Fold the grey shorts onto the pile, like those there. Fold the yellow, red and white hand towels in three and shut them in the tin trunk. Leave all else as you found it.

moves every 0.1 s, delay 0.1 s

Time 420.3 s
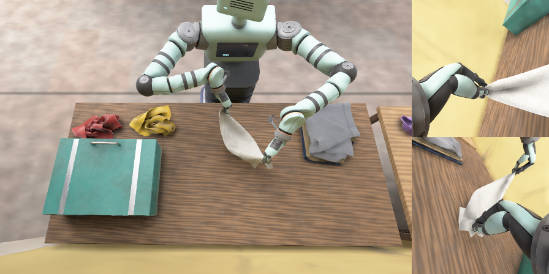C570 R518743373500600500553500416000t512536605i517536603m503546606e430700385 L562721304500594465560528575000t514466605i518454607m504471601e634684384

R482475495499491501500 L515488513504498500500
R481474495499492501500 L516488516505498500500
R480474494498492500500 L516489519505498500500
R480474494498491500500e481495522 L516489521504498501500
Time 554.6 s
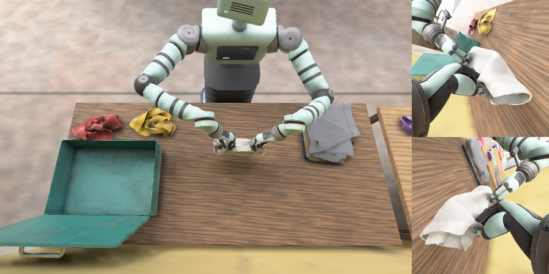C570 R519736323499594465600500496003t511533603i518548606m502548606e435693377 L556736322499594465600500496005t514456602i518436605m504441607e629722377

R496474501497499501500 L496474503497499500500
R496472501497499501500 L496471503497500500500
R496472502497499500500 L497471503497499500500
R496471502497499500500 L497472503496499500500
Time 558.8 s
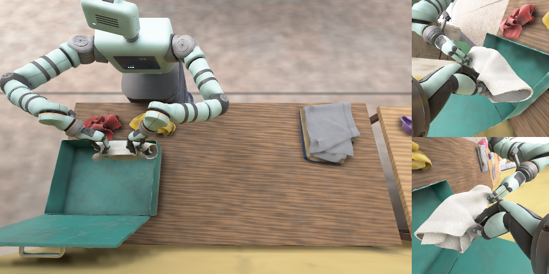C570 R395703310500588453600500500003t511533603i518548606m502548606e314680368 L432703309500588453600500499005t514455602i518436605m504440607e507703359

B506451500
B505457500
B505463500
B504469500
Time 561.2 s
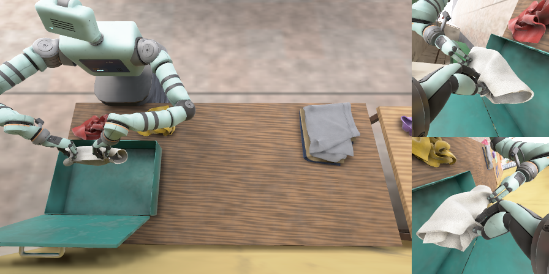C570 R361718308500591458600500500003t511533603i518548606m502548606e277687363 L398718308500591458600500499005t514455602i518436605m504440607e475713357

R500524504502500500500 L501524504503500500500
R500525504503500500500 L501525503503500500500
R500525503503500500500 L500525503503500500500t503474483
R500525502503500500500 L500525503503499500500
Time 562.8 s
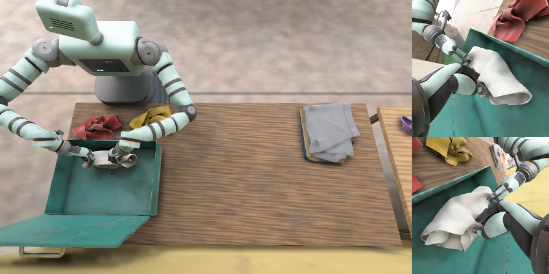C570 R361749310500595469600499499003t511533603i518548606m502548606e277701362 L398749310500595469600500499005t514455602i518436605m504440607e476731363

hold
L500499501
R500500497 L500501498
R500503493501500500500 L501503494501500500500
R500506490502500501500 L501506490502500500500
R500508488 L501508488
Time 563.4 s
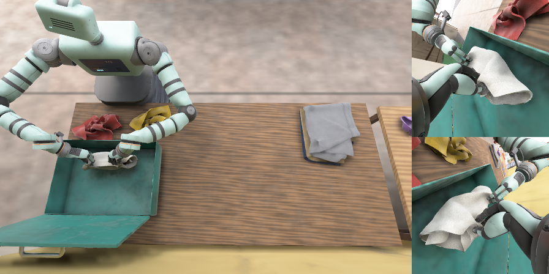C570 R361751307500596471600500499003t511533603i518548606m502548606e279703360 L399751307500596470600500499005t514455602i518436605m504440607e474731362

R500508488501500500500 L501508488501500500500
R500508488501500500500 L501507488502500500500
R500508488501500500500 L500508488
R500508488 L500509488
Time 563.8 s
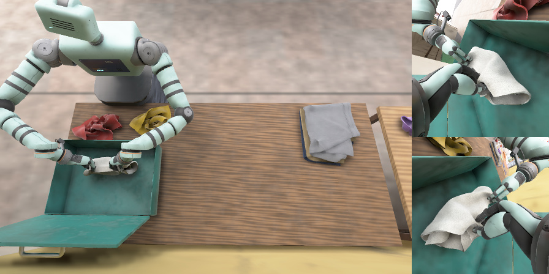C570 R362755302500596473600500500003t511533603i518548606m502548606e283706358 L399755301500596473600500499005t514455602i518436605m504440607e470732361

R500508488 L501508488500499500500
R500508488 L500508488
R500508488501500500500 L500508488501500500500
R500508488 L500509488
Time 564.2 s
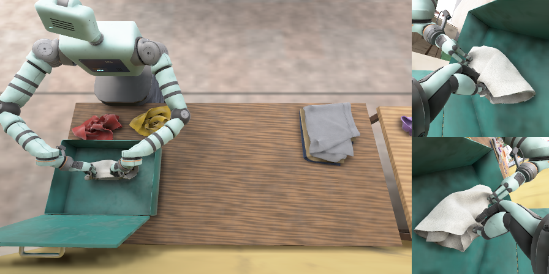C570 R362760296500597474600500500003t511533603i518548606m502548606e287710356 L399760295500597474600500499005t514455602i518436605m504440607e466733359

R500508488 L501509488
R499509488 L500508489
R500509489 L500508489
R500509489 L500509489
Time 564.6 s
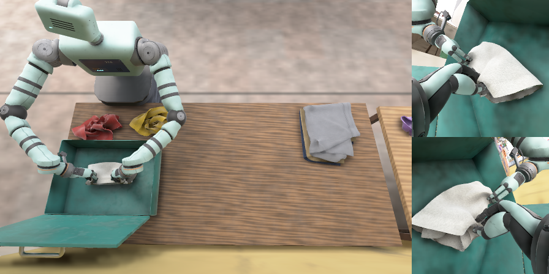C570 R362764290500597474600500500003t511533603i518548606m502548606e292714355 L398765289500597474600500499005t514455602i518436605m504440607e461734358

R500508488 L501509488
R500508488 L500508488
R500509489 L500508488
R499509489 L500509489
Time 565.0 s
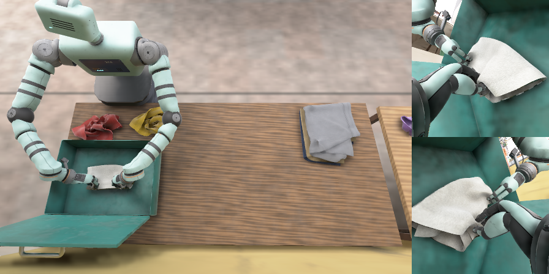C570 R362769284500597474600500500003t511533603i518548606m502548606e298717353 L398769284500597474600500499005t514455602i518436605m504440607e456733356

R499509490 L501509491
R500508492 L501508492
R500506494 L501506494
R500504497500501501500 L500504497
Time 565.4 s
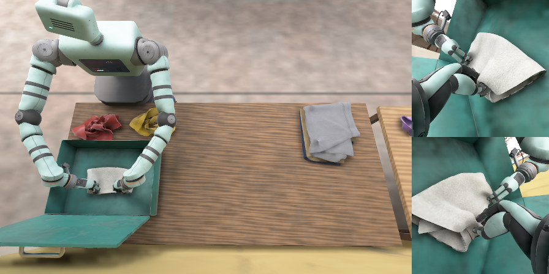C570 R361773280500597474600500500003t511533603i518548606m502548606e304720352 L399774279500597474600500499005t514455602i518436605m504440607e451733355

R500502500
L500499501
hold
hold
Lt501485491i499504500m500504497
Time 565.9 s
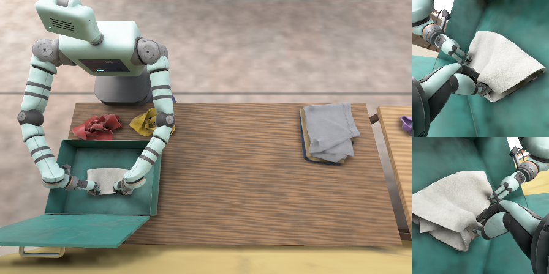C570 R361774279499597474600500499003t511533603i518548606m502548606e305720352 L398774279500597474600500499005t514455602i518436605m504440607e450732354

Lt498510501m500488500
Lt496519503m500487500
R500498501 Lt493532505m500486500
Lt493533503m500486499
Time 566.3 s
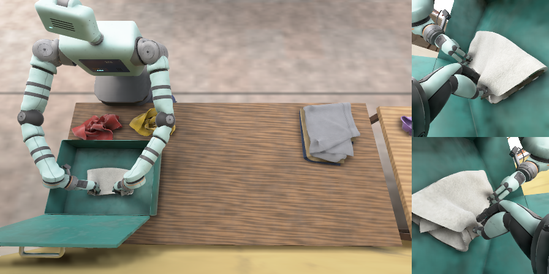C570 R361774279499597474600501499003t511533603i518548606m502548606e305720352 L398774279500597474600500499026t511471606i517438605m504428607e450732354

Lt494532499m500489499
Lt496523497m500493499
hold
hold
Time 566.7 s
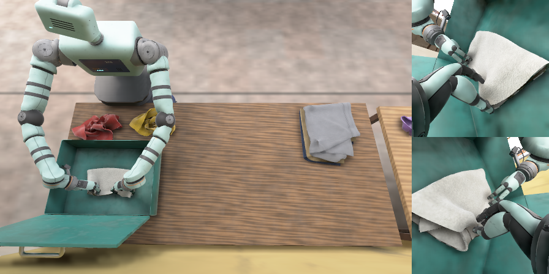C570 R361774279499597474600501499003t511533603i518548606m502548606e305720352 L398774279500597474600500499062t505503604i517440605m503418606e450732354

hold
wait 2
Rt504521490i498485493m502495497
Rt498487501i499508500m502509499
Rt495472501m502510500
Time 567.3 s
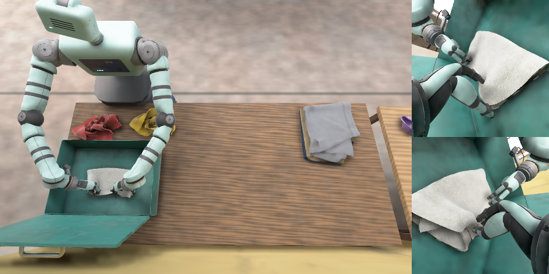C570 R361774279499597474600501499004t510532603i517549606m502549606e305720352 L398774279500597474600500499064t504505604i517440605m503417606e450732354

Rt496473502i501508500m501513502
Rt497480501i501507500m500515502
Rt498487500m500514501
Rt498488499m500513500
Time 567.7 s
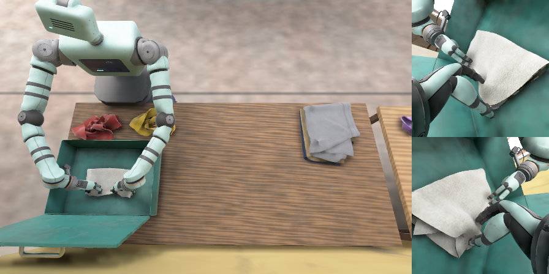C570 R361774279499597474600500499044t506505605i517558605m503565607e305720352 L398774279500597474600500499064t504505604i517440605m503417606e450732354

Rm500513499
Rm500512498
hold
hold
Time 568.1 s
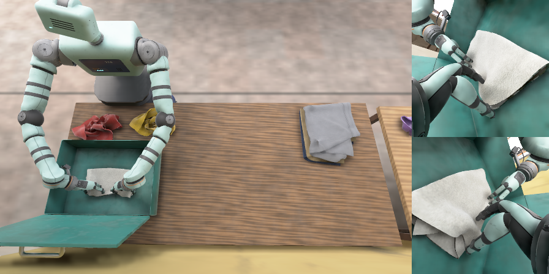C570 R361774279499597474600500499062t504496604i518560605m503580606e305720352 L398774279500597474600500499064t504505604i517440605m503417606e450732354

hold
hold
R498491502 L502491502
R497484503500499499500 L503484502
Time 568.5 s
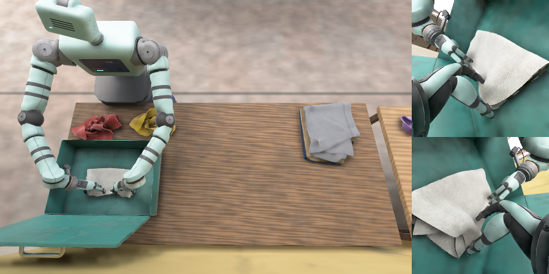C570 R361773279499597474600501499064t504495604i518560605m503583605e304720352 L399773279500597474600500499064t504505604i517440605m503417606e451732354

R497482503 L503481503
R499482504 L502481504
R500482505e495489498 L501482505
R499482506e494489499 L501483506
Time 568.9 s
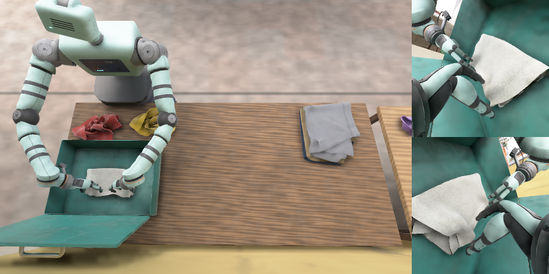C570 R361766280500597474600500500064t504495604i518560605m503583605e301715352 L400766280500597474600500499064t504505604i517440605m503417606e454730354

R500482507 L500483507
R500484508 L500483508
R499490506 L500490506
R500495503 L500496503
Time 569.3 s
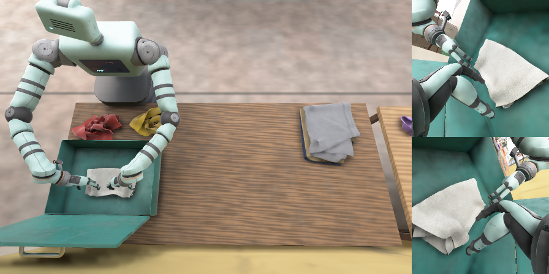C570 R360760282500597474600500500064t504495604i518560605m503583605e297712352 L400760282500597474600500500064t504505604i517440605m503417606e457729354

hold
hold
hold
R500501501t509501501i500503500m500497500
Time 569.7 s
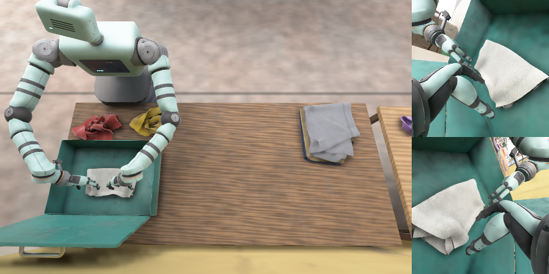C570 R360760282500597474600500500064t504495604i518560605m503583605e298712352 L400760282500597474600500499064t504505604i517440605m503417606e457729354

R500503500t509507501m500491500
R500506498499500500500t507511500m500488500
R500508498m500488500
R500508498t501509499m500488500
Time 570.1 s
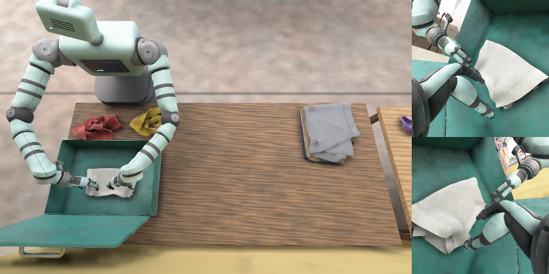C570 R360763281500596474600500500050t513505605i518563605m503572605e299714352 L400760282500597474600500499064t504505604i517440605m503417606e457729354

R500508499t500511500m500495500
R500508499t500505500m500495500
R500508499500501501500t500505500m500497500
R499508500t500501500i500499500m500499500
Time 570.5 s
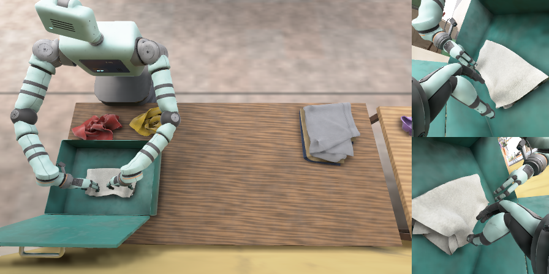C570 R360768280500597474600500499038t513513604i518563605m503564605e301716352 L400760282500597474600500499064t504505604i517440605m503417606e457729354

R500508501t500508499i500495499m500498499
R500509500t500502500i500501500m500499500
R500509500t500505500i500498500m500498500
R500508501t500499501i500503501m500500501
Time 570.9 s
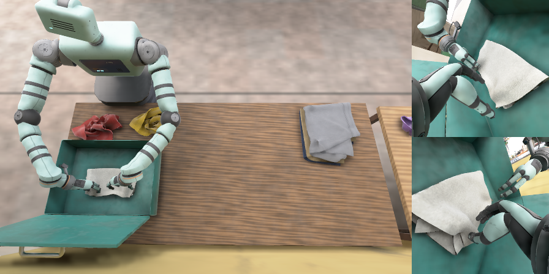C570 R360772279499597474600500499033t513517604i518561605m504563605e303719352 L400760282500597474600500499064t504505604i517440605m503417606e457729354

R500506501i500501500
R500505501i500502500
R500503502t500499500
R500501502
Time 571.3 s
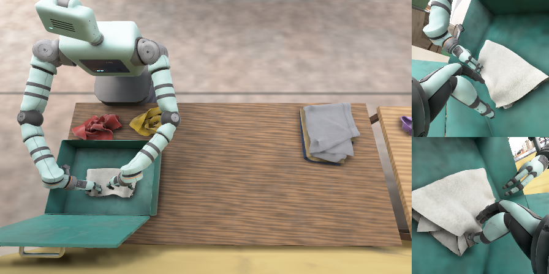C570 R360775279499597474600500499034t513516605i518562605m504563606e304720352 L400760282500597474600500499064t504505604i517440605m503417606e457729354

hold
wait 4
R499499501
R499500501
R500500502
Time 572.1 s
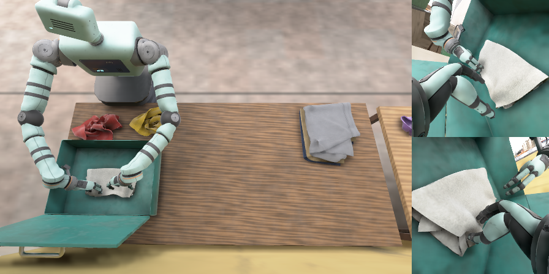C570 R360776279499597474600500499034t513516605i518563605m504563606e304721352 L400760282500597474600500499064t504505604i517440605m503417606e457729354

hold
R500500501t500500499
hold
hold
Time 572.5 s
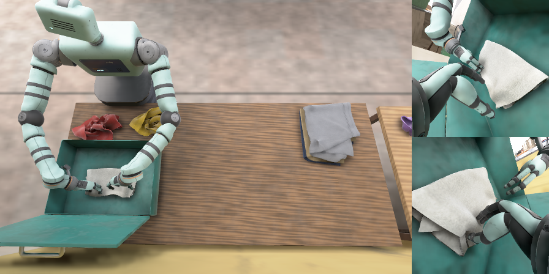C570 R360776279499597474600500499035t512516604i518563605m504563606e305721352 L400760282500597474600500499064t504505604i517440605m503417606e457729354

hold
R499499501t501494500i500507499m500506499
R498499501t501486500i500514499m500511499
R497499501t501479500i501521499m500515500
R497499501t501480499i501519499
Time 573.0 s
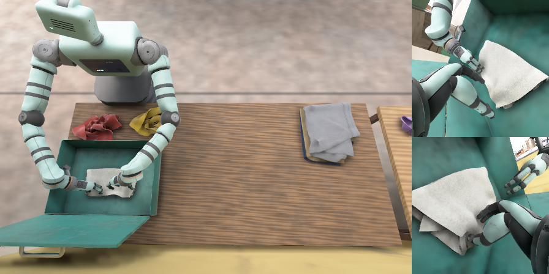C570 R360776278499597474600500499049t513509604i518571605m503570605e305721352 L400760282500597474600500499064t504505604i517440605m503417606e457729354

R497499501t500485498i501515498
R497499500t500495500
R497499500t499504501i500503499
R497499501t500510502i499494502m500498500
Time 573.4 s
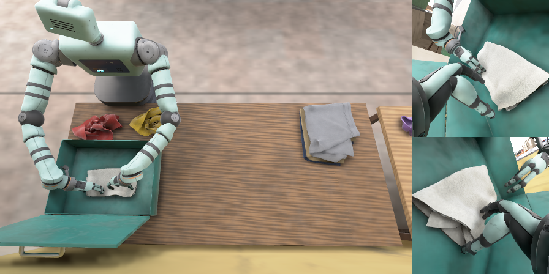C570 R358777278499597474600500499079t513492603i518588603m503579605e305722352 L400760282500597474600500499064t504505604i517440605m503417606e457729354

R496499501t500517502i499486503m500496500
R496499500t500502501i500493502m500499500
R497500500t500508501i500490502m500497500
R497500500t500513500i500488501m500495500
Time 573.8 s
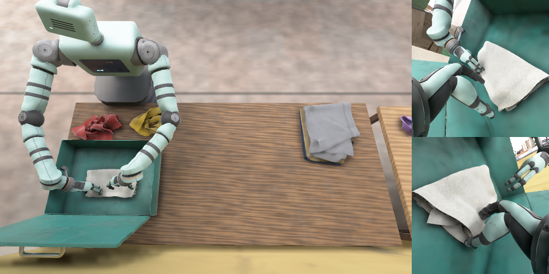C570 R357777277500597474600500499063t513503606i518580605m503577605e304722352 L400760282500597474600500499064t504505604i517440605m503417606e457729354

R497500501
Rt500509499
Rt500502499i500495499m500497499
Rt500503498i500491498m500492499
